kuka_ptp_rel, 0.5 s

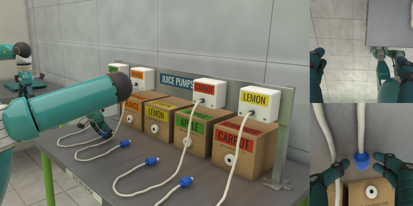R joints 126 42 -91 108 68 -70 7, 543 32 26, 49 12 -86, -7 99 10, 42, tips 0 -30 146, 12 29 147, -12 29 147. L joints 102 111 -48 136 -59 96 -34, 321 309 140, 0 1 -100, 0 -100 -1, 126, tips 0 75 145, 12 -74 147, -12 -74 147. Torso joints 379. Base. Camera -28 -938 469, 64 72 -27, 75 -66 1

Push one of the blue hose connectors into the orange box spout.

R: PTP_REL {A1 -0.39, A2 -0.34, A3 -0.18, A4 -0.51, A5 -0.41, A6 0.26, A7 -0.07}
R: GRIP(32.4)
R: SET_thumb({thumb_x 0.0, thumb_y 8.9, thumb_z -0.4})
R: SET_index({index_x 0.0, index_y -8.4, index_z -0.1})
R: SET_middle({middle_x 0.0, middle_y -8.4, middle_z -0.1})
